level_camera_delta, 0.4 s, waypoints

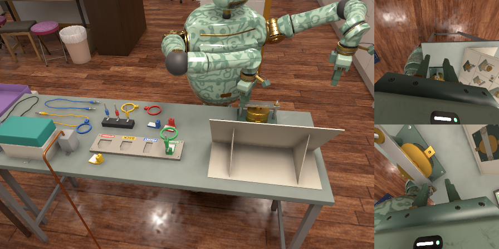R 223 726 935, 0 100 0, -54 0 -84, 41. L 563 611 909, 0 100 0, -41 1 -91, 33. Base. Camera 855, -3 67 74, 100 4 0

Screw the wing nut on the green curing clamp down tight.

R463501508500492499498 L500500500500500500500 B500500500
